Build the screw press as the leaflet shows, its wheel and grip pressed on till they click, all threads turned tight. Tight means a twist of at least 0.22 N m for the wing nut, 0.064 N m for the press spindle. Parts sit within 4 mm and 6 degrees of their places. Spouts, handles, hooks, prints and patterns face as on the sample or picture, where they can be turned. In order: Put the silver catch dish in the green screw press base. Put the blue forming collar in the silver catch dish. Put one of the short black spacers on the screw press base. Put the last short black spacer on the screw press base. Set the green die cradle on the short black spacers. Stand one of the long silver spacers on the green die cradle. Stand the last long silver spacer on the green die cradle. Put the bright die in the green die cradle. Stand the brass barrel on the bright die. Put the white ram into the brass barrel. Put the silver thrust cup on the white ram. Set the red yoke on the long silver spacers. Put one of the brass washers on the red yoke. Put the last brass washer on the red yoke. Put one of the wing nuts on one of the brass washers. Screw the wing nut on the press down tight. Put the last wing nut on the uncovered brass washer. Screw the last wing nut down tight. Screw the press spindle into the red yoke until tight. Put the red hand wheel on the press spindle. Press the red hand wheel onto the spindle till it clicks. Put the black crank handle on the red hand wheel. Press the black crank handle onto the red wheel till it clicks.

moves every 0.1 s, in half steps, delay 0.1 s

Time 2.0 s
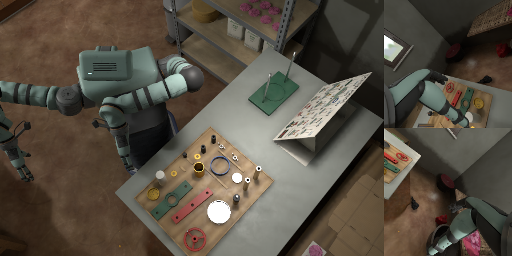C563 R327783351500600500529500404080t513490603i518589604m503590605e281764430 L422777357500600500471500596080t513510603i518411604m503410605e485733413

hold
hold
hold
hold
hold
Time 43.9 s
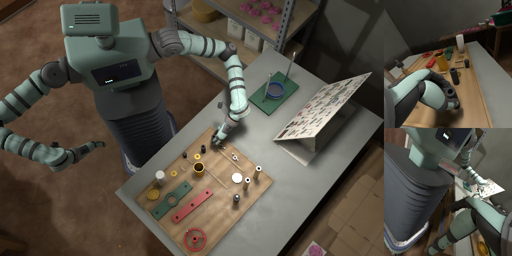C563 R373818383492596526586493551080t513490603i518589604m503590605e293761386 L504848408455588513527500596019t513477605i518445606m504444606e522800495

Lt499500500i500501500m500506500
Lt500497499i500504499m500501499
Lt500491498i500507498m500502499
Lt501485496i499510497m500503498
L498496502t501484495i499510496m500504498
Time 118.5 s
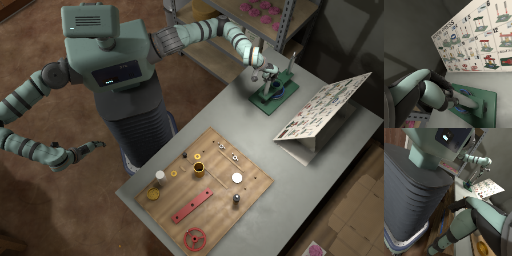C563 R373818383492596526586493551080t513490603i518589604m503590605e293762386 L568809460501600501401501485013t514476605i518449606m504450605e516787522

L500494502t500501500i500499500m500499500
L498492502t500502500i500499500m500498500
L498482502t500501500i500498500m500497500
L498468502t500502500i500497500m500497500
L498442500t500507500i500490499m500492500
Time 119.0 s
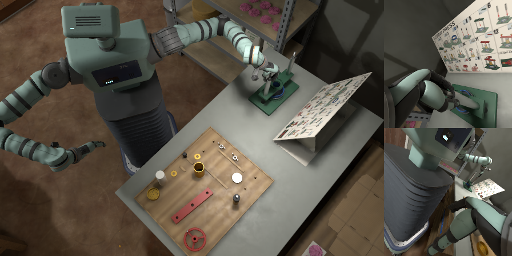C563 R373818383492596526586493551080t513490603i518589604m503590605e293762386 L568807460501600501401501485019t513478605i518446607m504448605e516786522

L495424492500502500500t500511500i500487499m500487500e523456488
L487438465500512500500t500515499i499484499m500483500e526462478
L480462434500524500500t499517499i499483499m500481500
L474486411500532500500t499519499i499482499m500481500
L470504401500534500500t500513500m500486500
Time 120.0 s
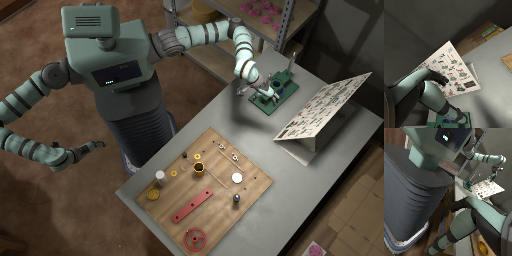C563 R373818383492596526586493551080t513490603i518589604m503590605e293762386 L556798422501600501405500531076t513505605i517416605m504417605e530772503

L445514415498538502500
L443516421498538502500
L440514423498538502500e509524443
L438516426498538502500
L438516428498538502500
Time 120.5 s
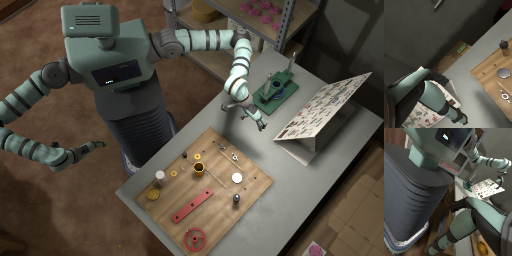C563 R373819383492596526586493551080t513490603i518589604m503590605e293762386 L539803397501600501423500564076t513505605i518416606m504417605e534774485

L436514432498540500500
L433514434498540502500
L433514436498538502500e487548437
L433514438498538502500e483548436
L433514440498538500500
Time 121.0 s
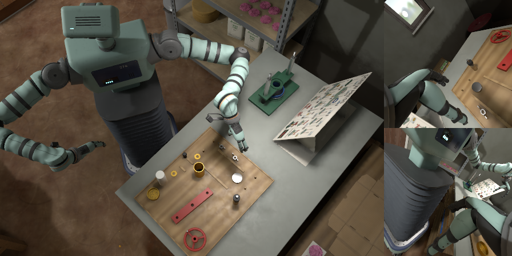C563 R373818383492596525586493551080t513490603i518589604m503590605e293762386 L524807381501600501448500585076t513505605i518416606m504417605e533782471

L433514442498538500500
L434514446498538502500
L434514448498538502500
L434512450498536500500
L434512452498536500500
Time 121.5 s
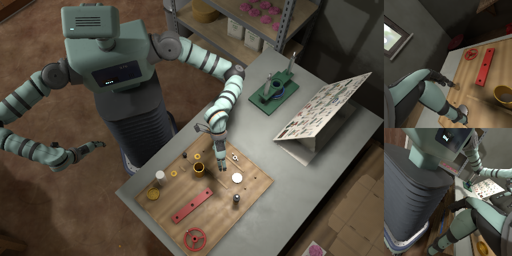C563 R373818383492596526586493551080t513490603i518589604m503590605e293762386 L506812365501600500482500598076t513505605i518416606m504417605e527791455

L434514454500538502500e464526447
L434516456500538502500
L435516460498536500500
L433516462498536500500
L433516466500536500500
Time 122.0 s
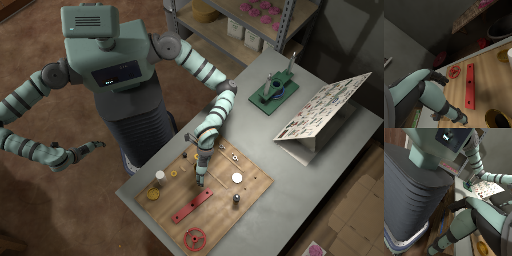C563 R373818383492596526586493551080t513490603i518589604m503590605e293762386 L488817352501600500517500599076t513505605i518416606m504417605e519796441

L432518470500536502500
L432518474498536502500
L432520478498538500500
L433520482500538500500
L433522488500536500500
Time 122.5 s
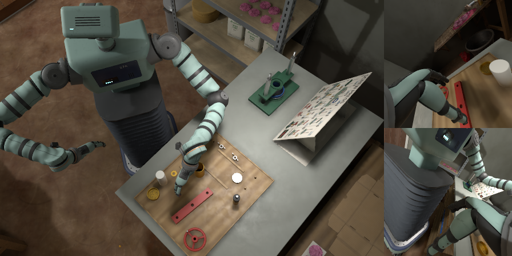C563 R373818383492596526586493551080t513490603i518589604m503590605e293762386 L467824344500600500553499584076t513505605i518416606m504417605e507799428

L430522496500536502500e456516472
L432524502500536502500
L433524504498536500500
L435526506498536500500
L439532507500536500500
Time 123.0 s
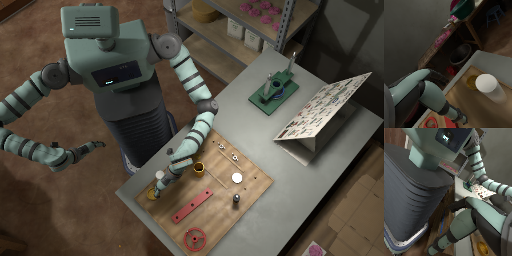C563 R373818383492596526586493551080t513490603i518589604m503590605e293762386 L450830343500600500577500564076t513505605i518416606m504417605e498802422

L443536505500536500500
L449542506500536500500
L457544506500534502500
L471540506500528502500
L484534505500522500500
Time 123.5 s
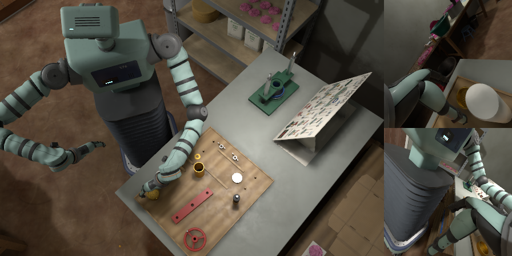C563 R372818383493596526586493551080t513490603i518589604m503590605e293762386 L435843344500600500594500533076t513505605i518416606m504417605e485804417

L494524503500516500500
L498514504500510500500
hold
L502498502
hold
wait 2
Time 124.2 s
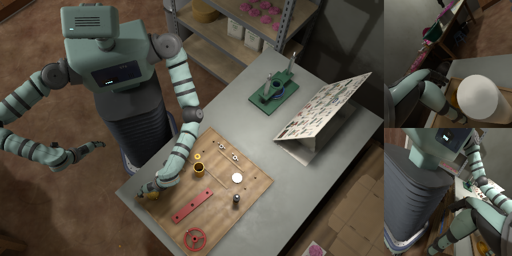C563 R372818383493596526586493551080t513490603i518589604m503590605e293762386 L434848344500600501597500525076t513505605i518416606m504417605e482804415

hold
L504496502
hold
L504498504
hold
L502496502
hold
L500500502t500495500i500504500m500504500
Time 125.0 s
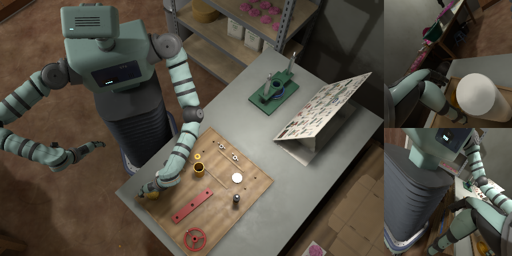C563 R372818383493596526586493551080t513490603i518589604m503590605e293762386 L435848344500600500597500525076t513505605i518416606m504417605e482804416

L500508504
L500520504498500500500t500497500i500502500m500499500
L500530504t500496500i500502500m500501500
L500530504t500499500i500501500m500501500
L500520502t500497500i500502500
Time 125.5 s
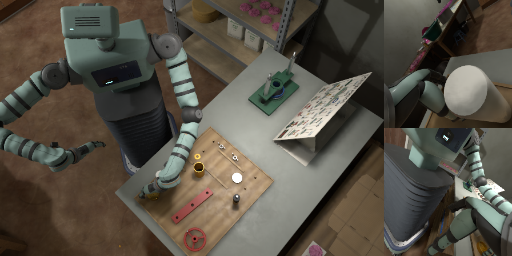C563 R372818383493596526586493551080t513490603i518589604m503590605e293762386 L434853344500600500597500525067t513500605i517421606m504419606e481806416

L500510502t500491501i500506501m500504500
L502502502t500501500i501500500m500501500
Li500499500
Li500497499
hold
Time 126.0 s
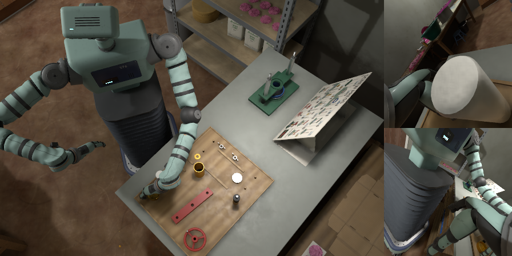C563 R372818383493596526586493551080t513490603i518589604m503590605e293762386 L434856344500600500597500525064t513498605i518422606m504421605e479807417

Lt500497500i500503500m500505500
Li500505500
hold
Lt500497500i500504500m500505500
Li500504500m500505500
Lt500497500i500505500m500505500
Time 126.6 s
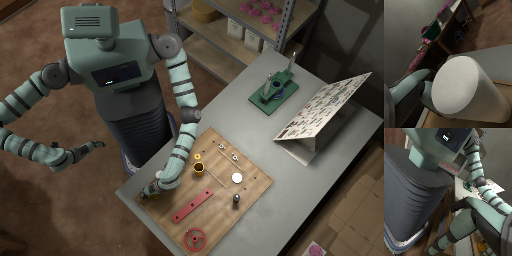C563 R372818383493596526586493551080t513490603i518589604m503590605e293762386 L434856344500600500597500525057t513496605i518427605m504426606e479807416

Lm500505500
Lt500502500i500499500m500502500
Lt500497500i500502500
Lt500491500i500505500m500502499
Lt500486499i500508499m500503499
Lt500488499
L502494502t500488499i500508499m500505499
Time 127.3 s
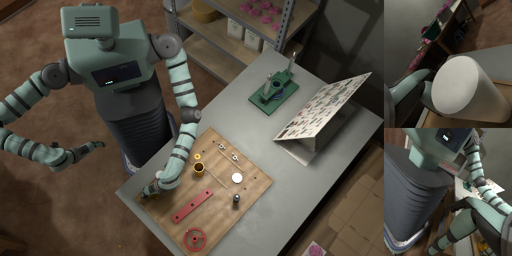C563 R372818383493596526586493551080t513490603i518589604m503590605e293762386 L434856344500600500597500525051t513494605i518431605m504431605e479807417

L500488502t501488499m500506499
L500472504
L502454504
L502430504500496500500
L504406504500492500500
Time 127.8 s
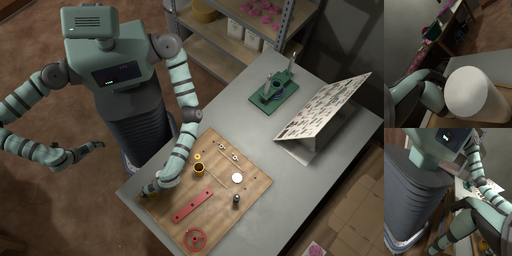C563 R372818383493596526586493551080t513490603i518589604m503590605e293762386 L434851344500600500597500525050t513494605i518431605m504431605e481806416

L507392507500490500500
L511388509500490500500
L515388513500488500500
L521388518500488502500
L530392523502488502500
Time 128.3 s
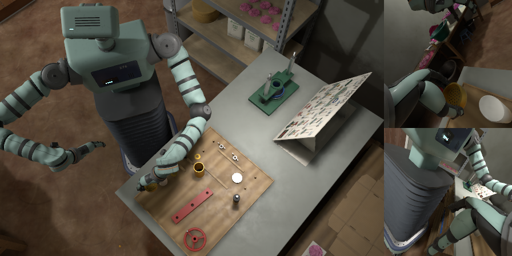C563 R372818383493596526586493551080t513490603i518589604m503590605e293762386 L436823346501600499594499534050t513494605i518431605m504431605e491797414

L543400532502488500500e548458506
L559414541500486500500
L572434550500486502500
L583458559502486502500
L589486564502486500500
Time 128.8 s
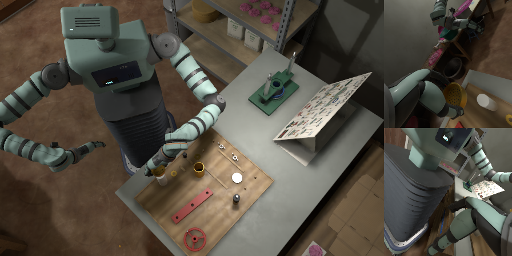C563 R372818383493596526586493551080t513490603i518589604m503590605e293762386 L450799355500600499589500546050t513494605i518431605m504431605e507786419

L591506564502484500500e561510582
L591518564502484500500e552518589
L589522566502484500500
L586522570502484500500
L586518572500482500500
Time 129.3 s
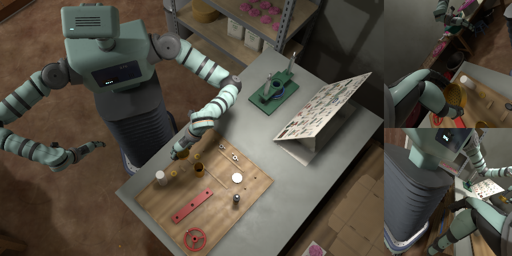C563 R373818383493596526586493551080t513490603i518589604m503590605e293762386 L476802374500600499580501560050t513494605i518431605m504431605e526788449

L586512574500482500500e529498607
L584508576502482500500e521494606
L580504577502482498500e517484608
L579498581502482498500e509482607
L577492583502480500500e499484606
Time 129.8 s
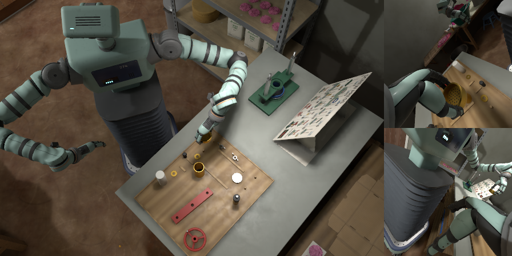C563 R373818383493596526586493551080t513490603i518589604m503590605e293762386 L496805392500600499570501571050t513494605i518431605m504431605e531787473

L575488585502480500500e491488602
L573484587500480498500e484492595
L571480584500478498500e478496586
L571476584502478500500e475496576
L571474584502478500500
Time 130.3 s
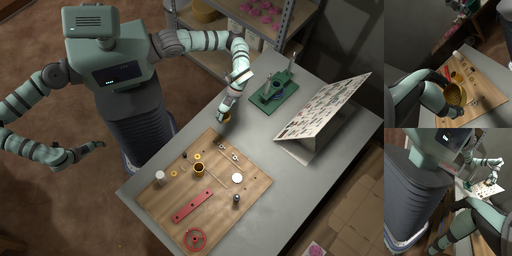C563 R373818383493596526586493551080t513490603i518589604m503590605e293762386 L518801417500600499554501584050t513494605i518431605m504431605e526785505

L573472583502476498500
L573468581502476498500
L575466579502476500500
L578464577502476500500
L578460575502476498500e487482529
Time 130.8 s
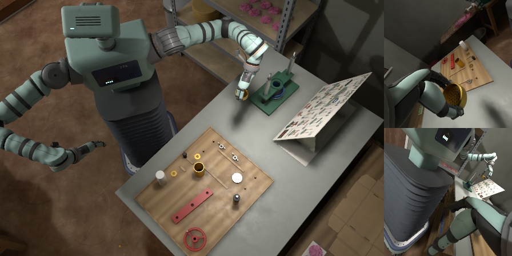C563 R373818383492596526586493551080t513490603i518589604m503590605e293762386 L536794436500600499536501593050t513494604i518431605m504431605e521783517

L578458573500474498500e492482519
L580456569500474500500
L582460567502474500500
L584466568502472498500
L584486568500472498500
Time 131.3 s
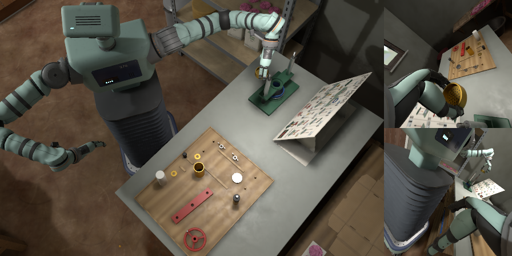C563 R373818383492596526586493551080t513490603i518589604m503590605e293762386 L558784455499600499514501599050t513494604i518431605m504431605e519776522

L581518565500472498500
L571550556500470498500e497536492
L554578545500470498500
L537596533502470498500
L526602524502470498500
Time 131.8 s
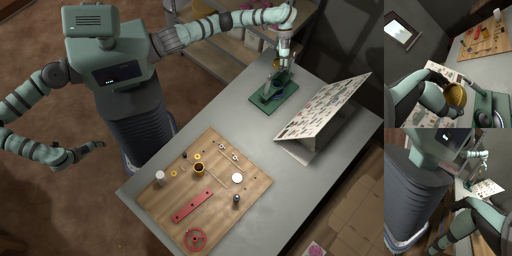C563 R373818383492596526586493551080t513490603i518589604m503590605e293762386 L579796471500600499484501599050t513494604i518431605m504431605e518784521

L517604517500470498500
L509604513500470498500e467578487
L505596508500472500500e465572483
L501580506500476500500
L498560504500482500500
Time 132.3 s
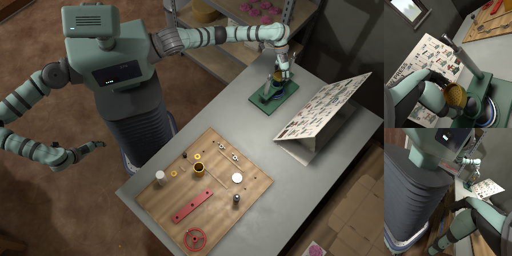C563 R373818383492596526586493551080t513490603i518589604m503590605e293762386 L583821473500600499461501592050t513494604i518431605m504431605e511800518

L498538504500488498500
L498518502500494498500
hold
hold
L498496502
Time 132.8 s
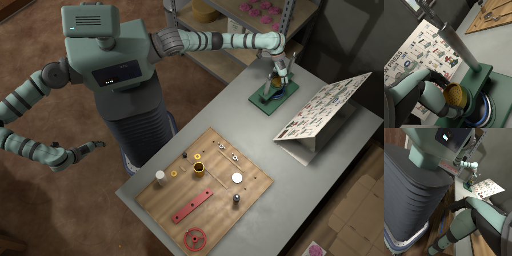C563 R373818383492596526586493551080t513490603i518589604m503590605e293762386 L583832474500600499452501588050t513494604i518431605m504431605e507806517

hold
L498496502
L496500504500500502500t499488499i499508499
L496502504
L496502504
L498502502
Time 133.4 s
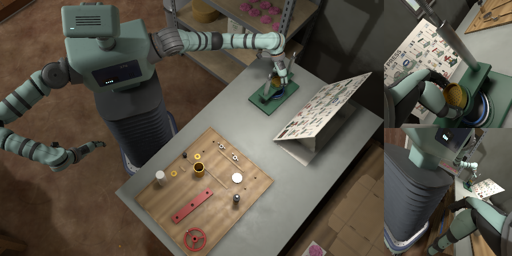C563 R373818383492596526586493551080t513490603i518589604m503590605e293762386 L583833474499600499452500588050t512494604i518431605m504431605e507806517

L498502502
L498502500
L498504500
L498502502
Lt501487500
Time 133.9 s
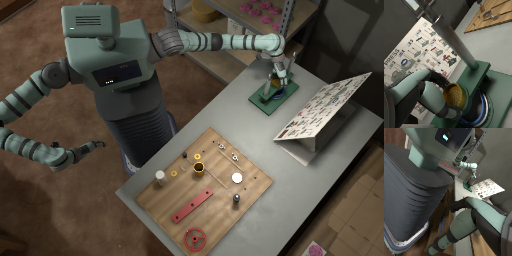C563 R373818383492596526586493551080t513490603i518589604m503590605e293762386 L583835474499600499452500588050t512494604i517431605m504432605e507807516

L498498502
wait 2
L498496502t501493500i500504500m500503500
Lt500499500i500501500m500501500
Lt500501500i500499500m500499500
L498492502t500502500i500498500m500498500
L498482502t500502500i500498500m500497500
L498468500t500502500i500497500m500497500
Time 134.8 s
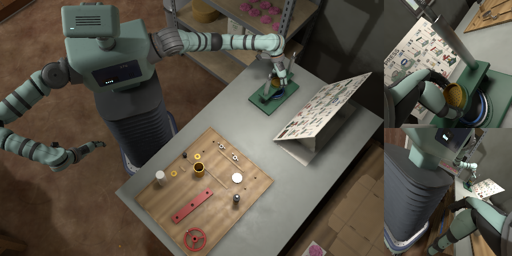C563 R373818383492596526586493551080t513490603i518589604m503590605e293762386 L583835474499600500452500588053t512496605i518430605m503430605e507807516

L498442500500504500500t500506500i500491500m500491500
L496418500500510500500t500504500i500492500e523460514
L492404495500516500500e527450512
L489396491500520500500e529440515
L481394484500520500500e527436514
